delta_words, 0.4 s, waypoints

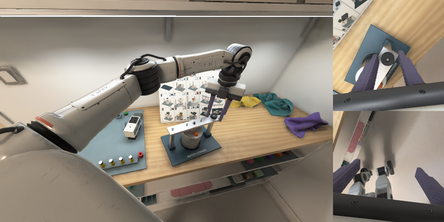R 393 234 6, 0 100 0, 53 0 -85, 128. L 223 351 381, 0 100 -1, 86 0 -52, 45. Base. Head 33 40. Camera 1363, 0 64 77, 100 0 0

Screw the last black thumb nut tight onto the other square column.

R right 0 L left 2 up 20 tipaway 0 B500500500
